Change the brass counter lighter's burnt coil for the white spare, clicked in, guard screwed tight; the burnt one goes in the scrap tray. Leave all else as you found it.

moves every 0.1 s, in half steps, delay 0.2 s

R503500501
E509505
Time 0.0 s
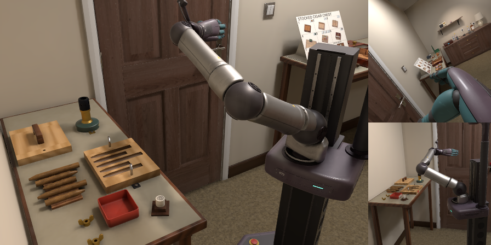C528 R519572577491531595597482515096t515488623i521606624m504606625r487607622l472604602e538591450

E533516
E566533
E599549
E623561
E633566
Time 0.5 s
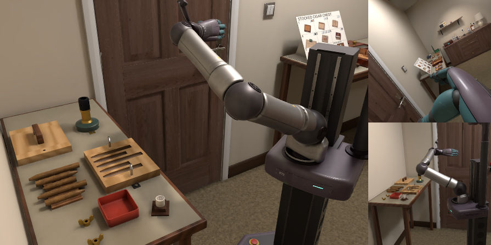C528 R519573577491531595597482515096t515488623i521606624m504606625r487607622l472604602e538591450

E628564
E609555
E577539
hold
hold
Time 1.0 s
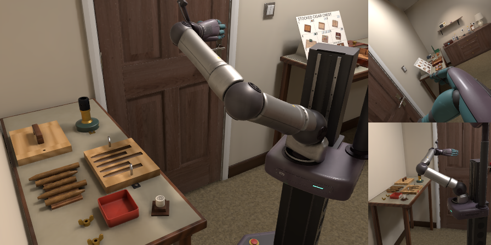C528 R519572577491531595597482515096t515488623i521606624m504606625r487607622l472604602e538591450

hold
hold
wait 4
Ri501500500r500494501l500499500
Ri502500500m501500500r500467498l502482507
Rm502500500r502439474l505451500
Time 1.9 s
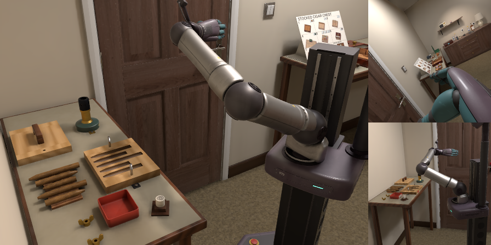C528 R519573577491531595597482515096t515488623i521606624m504606625r487607622l472604602e538591450

Rm502500500r502446453l507438474
Ri501500500r504471452l505458454
Rr502493474l503487462
Rr500499492l501500483
Rr500500495l501500494
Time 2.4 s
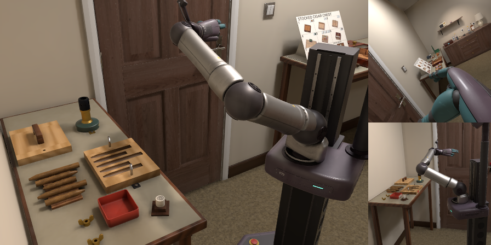C528 R519573577491531595597482515096t515488623i523605624m506606625r490541578l478539580e538591450

R499504493496500498500t500510501i500486501m500489500r500501496l500500496
R489514474489498492500t500512501i500485501m500488500
R475524453478494486500t500513501m500488500l500500499
R467534435470492480500t500505500m500495500
R462540426467490478500t500504500i500498500
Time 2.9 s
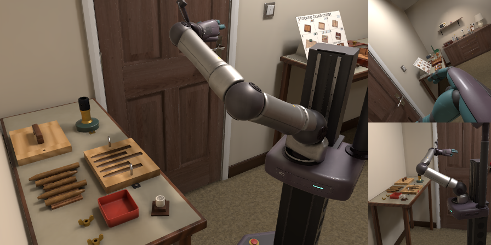C528 R519574575491533594597481516084t515496624i524593626m506597625r490540567l479539560e538591449

R462542423465488477500t500514500i500493500m500494499r500500498l500500498
R459544424462488478500t500501500i500501500m500498500r500500499l501500500
R459544424462486478500i500503500
R459544424463486480500r500500501l500500501
R461544425463484480500
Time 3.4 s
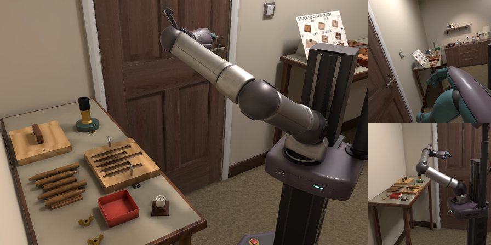C528 R510584558492557582591470530063t515509625i524587625m506589625r490540565l479539559e546587443

R461544425463484480500
R460544427462482482500
R459546424464482483500
R459546424463480485500
R459546424463480485500
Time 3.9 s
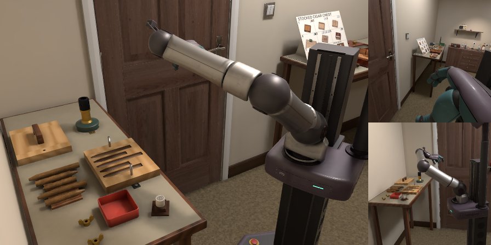C528 R500595539494579561581468549072t515503624i524591625m506590625r490540566l479539560e552583442

R460546427462478487500
R460546427461478488500
R460546427462478491500
R458546426462478491500
R460546427462478491500
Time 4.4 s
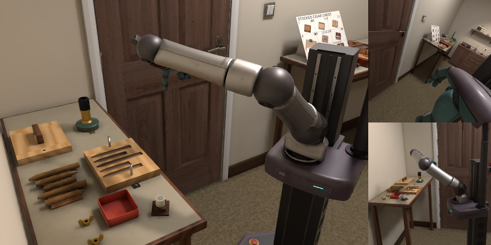C528 R490606520497594534568477570072t515503624i524591625m506590625r490540566l479539560e554579444

R462544430463478494500
R467540439468482497500
R475530453476486499500
R486516475487492500500
R496506491
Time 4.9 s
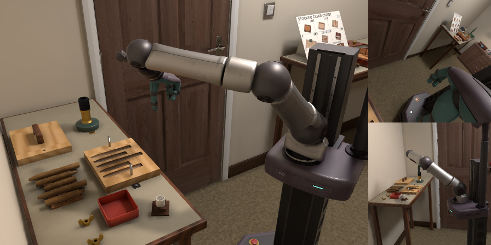C528 R481617503500600506554495584072t515503624i524591625m506590625r490540566l479539560e552577447

hold
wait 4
R504498502
R504496505
hold
R504498502
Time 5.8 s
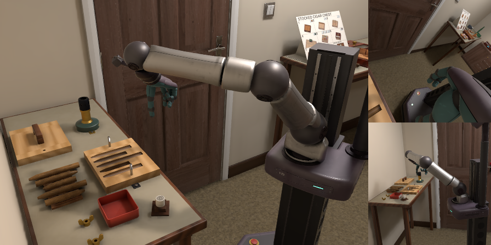C528 R479619499500600500551500586072t515503624i524591625m506590625r490540566l479539560e552577448

R502500501
hold
hold
B500496500
B500488500
B500478500
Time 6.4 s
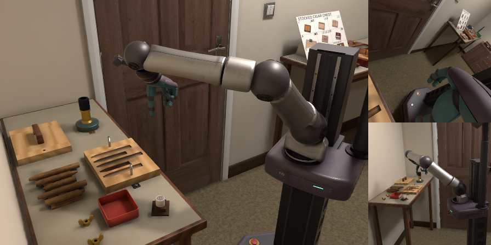C528 R479619499500600500551500586072t515503624i524591625m506590625r490540566l479539560e552577448

R497500505498500499500 B500468500
B500459500
B500452500
B500447500
B499442499
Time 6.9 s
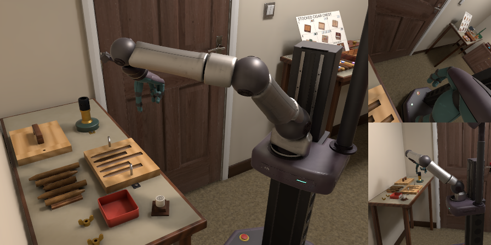C528 R466619509500600500551500586072t515503624i524591625m506590625r490540566l479539560e541577456

B499437499
R501500503 B500434500
B500432500
B500432500
B500433500
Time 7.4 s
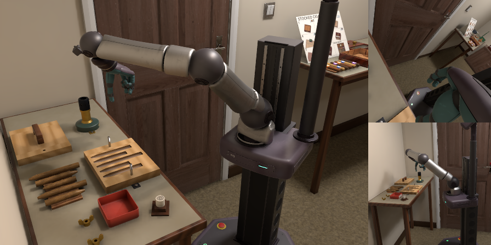C528 R439619529500600500551500586072t515503624i524591625m506590625r490540566l479539560e514577476

B500436500
B499440499
B499445499
B500451500
B500458500
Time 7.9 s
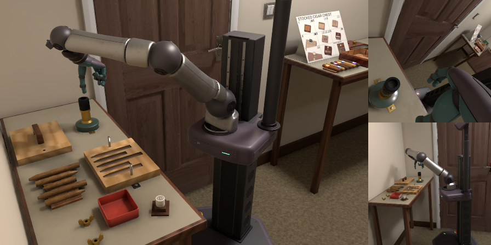C528 R410619551500600500551500586072t515503624i524591625m506590625r490540566l479539560e485577498

B500466500
B500475500
B500484500
hold
hold
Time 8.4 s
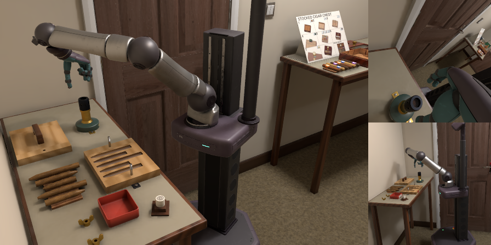C528 R395619562500600500551500586072t515503624i524591625m506590625r490540566l479539560e468577510

hold
hold
hold
hold
hold
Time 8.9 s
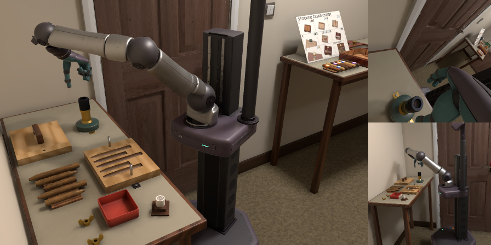C528 R394619562500600500551500586072t515503624i524591625m506590625r490540566l479539560e467577511

hold
R509522500500516500500
R514548499500532500500
R517566498500542500500
R517564498500544500500
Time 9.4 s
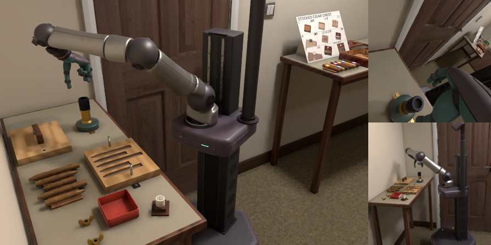C528 R395621562500600500555500583072t515503624i524591625m506590625r490540566l479539560e466577511

R513542500500548500500
R508518502500546500500
R504504502500532500500
hold
hold
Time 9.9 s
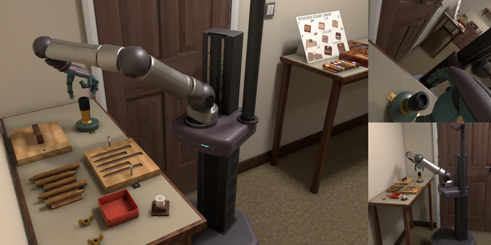C528 R397632562500600500581500559072t515503624i524591625m506590625r490540566l479539560e460584511

R502498501
hold
R502500501t500505500i500495500m500495500
R502510501
R502522501t500505500i500495500m500495500
R502534501t500505500i500495500m500495500
R502538501i500495500m500495500
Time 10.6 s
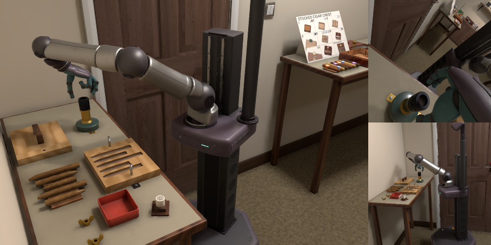C528 R397632562500600500583500556065t515507624i524587625m506587625r490540566l479539560e458585512

R502534501500502500500t500504500i500495500m500495500
R502528501t500504500i500495500m500495500
R502520501t500504500i500495500m500495500
R502512501t500504500i500495500m500495500
Rt500504500i500495500m500495500
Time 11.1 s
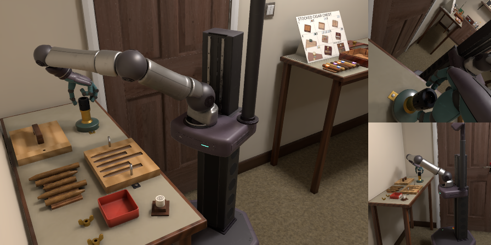C528 R397640562500600500583500555052t515513624i524580625m506579625r490540566l479539560e457587510

R502500501500498500500t500504500i500495500m500495500
Rt500504500i500495500m500495500
Rt500504500i500495500m500495500
Rt500501500i500499500m501500500
R502498501499498502500t501513498i499494499m500494498r500500499l500500499
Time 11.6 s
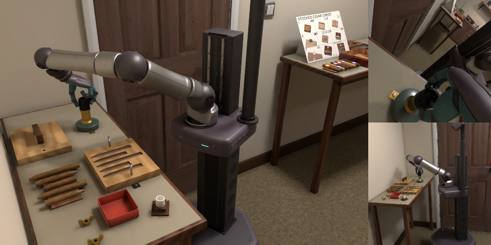C528 R397642562500600500583500556039t515518624i524572626m506572626r490540566l479539560e457588510

R502500501499496502500t502527493i498487497m500487495r500500497l501500497
R502498501500492500500t503536487i498481494m499481492
R502498501500480500500t503535488r500500497l501501497
R502498501500464500500t503536487i498480494m499480493r500500497l501500497
R502498501500432500500l500500498
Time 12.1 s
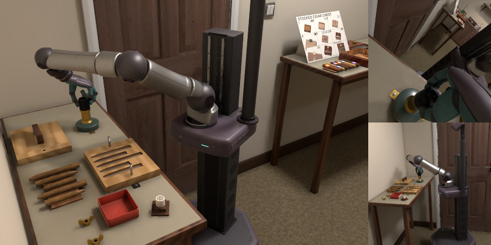C528 R397642562500600500581500559034t515522624i524570625m506570625r490540564l479539557e458587510

R502498501500400500500r500500497l500500498
R501498503500380500500e607434473
R501498503502372501500t497536487m501483493r499500497l500501498
R501498503502372501500
R502498501502372501500
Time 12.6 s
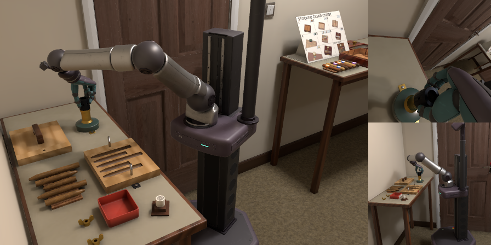C528 R397642562500600499528501596033t519521624i524570625m504569625r491540559l479540554e472578505

R502498501500372500500t498536487r500501499l500501498
R502498501500374500500
R502500501499384502500
R504500502499394502500r500501499
R504500502499404502500
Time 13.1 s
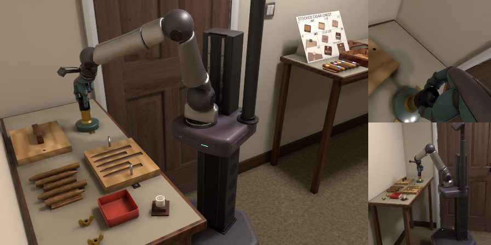C528 R397642562501600499434501575033t517522624i525570625m505570625r490541557l478541551e495558519

R504500502501416503500
R504498502501426503500r500502499
R504498505500432500500
R504498505498430499500
R503500504498428499500
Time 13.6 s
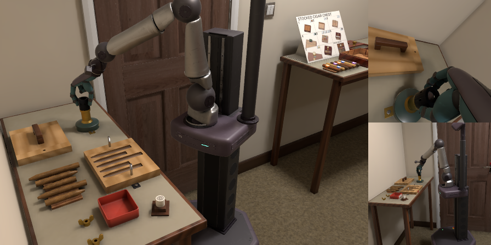C528 R397642562500600501401500514033t515522624i525570625m505570625r490542556l478541551e502548546

R503498504497426501500
R503498504497418501500
R503498504497402501500
R501498503497386501500
R501498503497376501500
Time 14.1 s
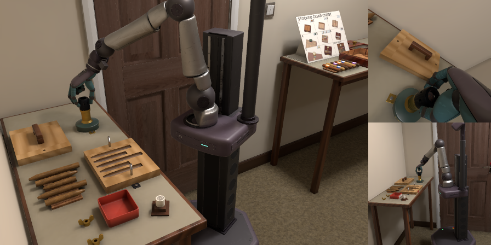C528 R397642562500600501410501456033t515522624i525570625m505570625r490543556l478541551e496549553

R500498504498372499500
R500498504498372499500
R501498503498372499500
R501498503498372499500
R501498503499372497500e413560506
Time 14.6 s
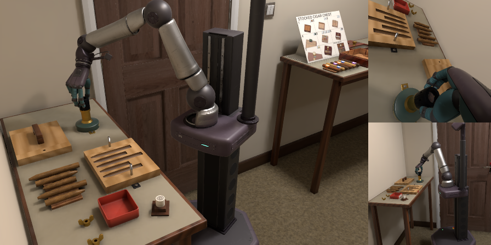C528 R397642562499600501486501401033t515522624i525570625m505570625r490543556l478541551e476556560

R501498503499372497500
R499498502499390497500
R499498502499432497500
R502498501501470498500
R502498501
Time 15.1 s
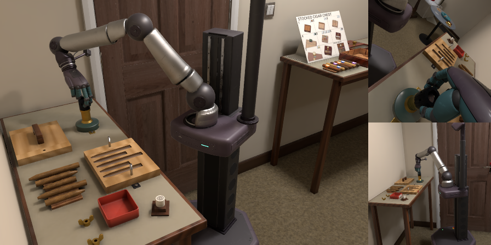C528 R397642562499600500572500431033t515522624i525570625m505570625r490543556l478541551e459568562

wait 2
Rt501522494i498488497m501488496
R502498501500502500500t500504500i500498500m500498500
R502498501500508500500t500498500i500502500m500502500
R502498501500520500500t500497500i500504500m499503500
R502500501500556500500t500493499i499507499m500507499r500499501l500499501
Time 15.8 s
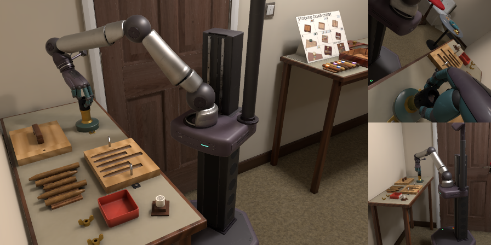C528 R397642562500600500577500436035t515521624i525570626m506571626r490543556l478541551e457569561

R502500501500594500500t500493499i499509499m500509499r500499502l501498503
R504498502500620500500t500496500i499505500m501505500r500498506l500498505
R504496502497628501500t500500501m501501500r500499504
R504496500499630502500i500499500m501498500l500500502
R503498499499630502500t500501500i500499500r500498503l500501503
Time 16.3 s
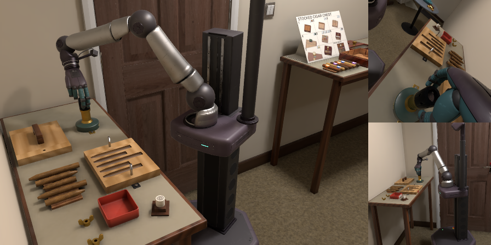C528 R397642562500600501536501407052t515513624i524580625m506581625r490542559l479539554e464564563

R503498499500630500500r500498503
R504498502499630502500r500499503
R504498500499626502500l501500501
R504498500499622502500r500501502l501499502
R503498499502606501500l500499501
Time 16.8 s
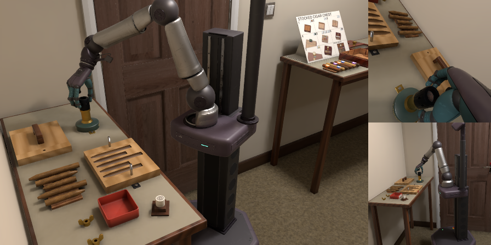C528 R397642562501600500439501421049t515514624i524579625m506579625r490539564l478540558e485552557

R502498501502588501500l500499501
R500498500502574501500
R500498500502568501500
R499498497501566503500e513500462
R499500497499566502500
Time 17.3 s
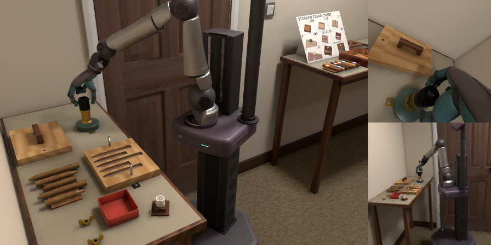C528 R398642562501600500401501490049t515514624i524579625m506579625r490540566l478539560e500548552

R499500497500566500500
R500500500500572500500
R499498502500590500500
R499498502502608501500
R498496499502622501500
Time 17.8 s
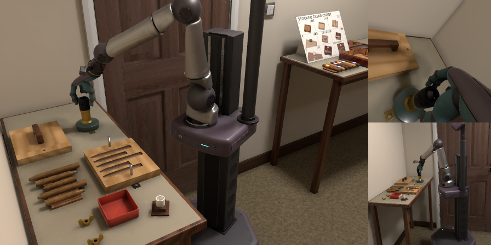C528 R398642562501600499409501541049t515514624i524579625m506579625r490540566l479539560e501549541

R501498498502628501500
R501500498500630500500
R500502500498630499500
R500504500498632499500
R502504501496632498500
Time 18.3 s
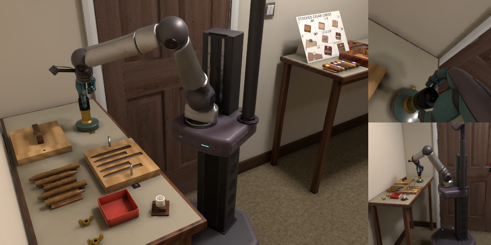C528 R397641562499600500478499598049t515514624i524579625m506579625r490540566l479539560e488564511

R502504501496630498500
R501504503496622498500
R501504503497584496500
R502504501495542497500
hold
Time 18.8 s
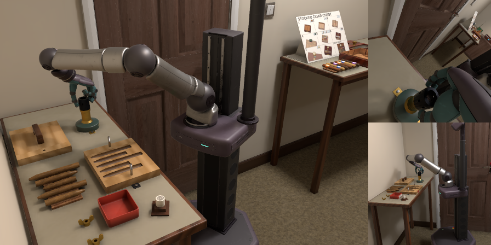C528 R397641562499600502572500570049t515514624i524579625m506579625r490540566l479539560e462583508

hold
R502500501498500499500
hold
Rt500505500i500495500m500495500
hold
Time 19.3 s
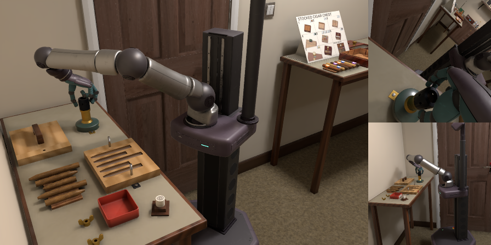C528 R397641562500600500583500555049t515514624i524579625m506579625r490540566l479539560e457586511

Rt500505500i500495500m500495500
R502500501500498500500t500504500i500495500m500495500
Rt500504500i500495500m500495500
R502498501500494500500t500499500i500495500m499500500
R502498501499490502500t500504499i499498499m500498499
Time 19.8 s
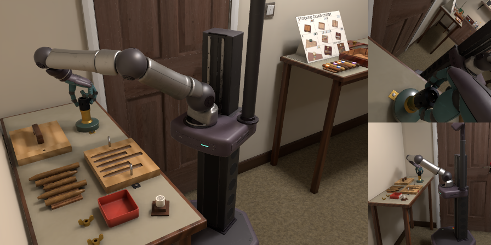C528 R397642562500600500583500556038t515519624i524573625m506573625r490540566l479539560e457586512

R502500501499480502500t501513498i499495499m500494498r500500498l501501498
R502500501500464500500t502520496i499492498m500491497r500500497
R502498501500432500500t501515497i499493499m500493498l501500497
R504498502500402500500t501515497i499492499m500492498r500500497l500500497
R504498502502382501500r500500497
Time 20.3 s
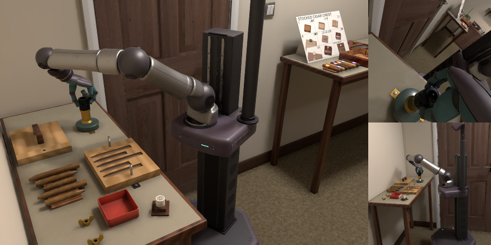C528 R397642562500600500575500566035t515521624i524571625m506571625r490540564l479539558e460584510

R504498502502374501500t500516497i499492498r500500497l500500498
R502498501502372501500t500519496i499491498m500491498r500500497l501501498
R502498501500374500500t500521495i499490498m500490497l501501498
R502498501500374500500t500522494r499501497l500501498
R504500502499376502500i499490497l500500498
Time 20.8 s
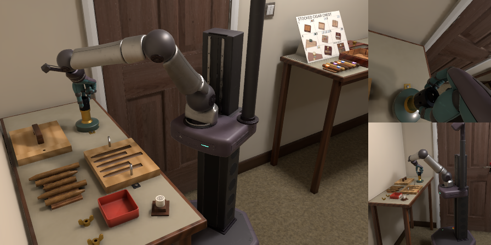C528 R397641562500600500497500600035t516521624i524570625m506571625r491540560l479540554e483568509

R504500502499384502500l500501498
R504500502499392502500
R502500501499404502500i498489498r500502499l500501499
R504498502499418502500
R503498504499428502500
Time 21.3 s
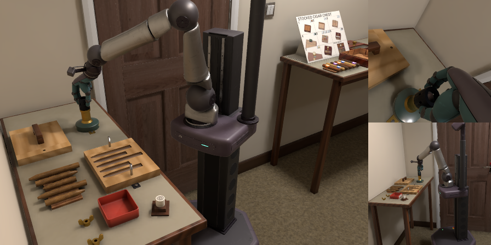C528 R397642562501600500417501556034t516522624i525571625m506571625r490541557l479541551e500551535

R503498504500432500500
R503498504500432500500
R503500504500430500500
R503500504497428501500
R501498503497420501500t499520495i498488497m500488496
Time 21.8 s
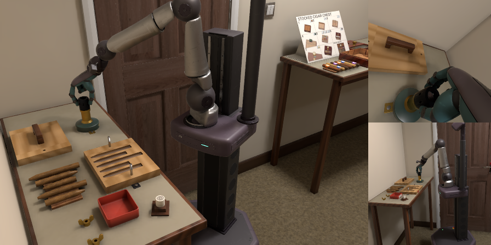C528 R397641562501600501400501499034t515522624i524571626m506572625r490542556l478542551e501548550

R501498503497402501500
R501498503498386499500
R501498503496376498500
R501498503496374498500
R501498503496372498500
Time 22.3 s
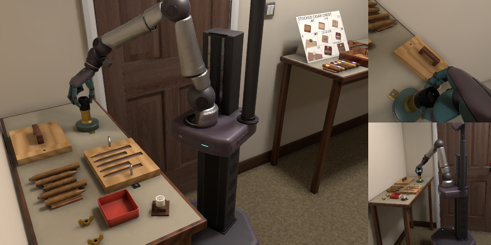C528 R397641562500600502424501435034t514522624i524571625m506572625r490542556l478542551e490550556

R501498503498372499500
R501498503498372499500
R501498503499374497500
R501498503499374497500
R501498503499386497500e438548490
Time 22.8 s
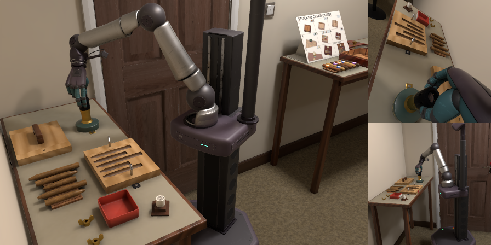C528 R397641562499600501515501401034t514522624i524570625m507571625r490542556l478542551e469560563

R501498503499426497500
hold
hold
hold
Rt501519496i499490498m499490497
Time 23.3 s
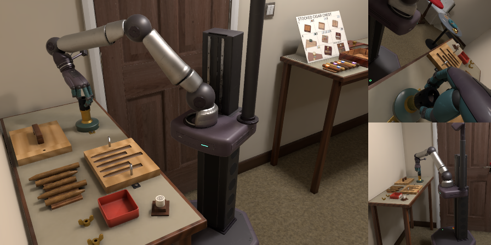C528 R397641562500600500576500436034t514522624i524570625m507571625r490542556l478542551e457569562

R502498501500502500500t501508498i499496499m500495499
R502498501500506500500t500499500i500501500m500501500
R502498501500518500500t500497500i500503500m501502500
R502498501500556500500t500496500i500504500m500504500
R502498501500594500500t501494500i500507500m500506500r500498502l500499501
R504498502500620500500r500498506l501498505
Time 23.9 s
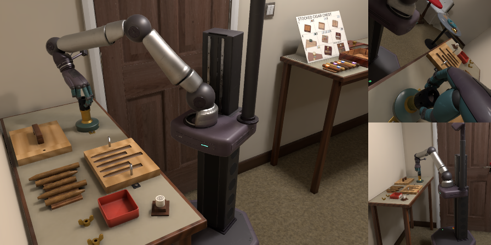C528 R397641562500600500574500433038t514520624i524573625m507573626r490542556l478542551e458569562

R504498500499628502500t501498500i500503500l500499504
R504498500499630502500l500499503
R504498500499630502500r500500502l500500502
R503498499500630500500r500500502
R503498499500630500500m500499500r500500502l500500502
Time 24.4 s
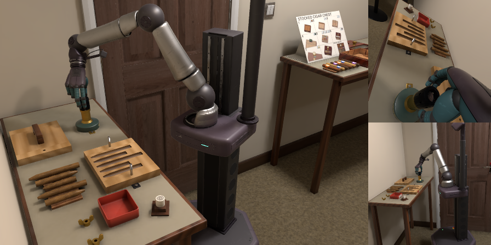C528 R397641562500600500496500400049t515515624i524579625m507579626r490540562l478540555e472559562

R503498499499626502500r500500502
R504498500501620503500r500500502l500500502
R504498500501604503500r500500502
R503498499502586501500l501500501
R500498500502572501500
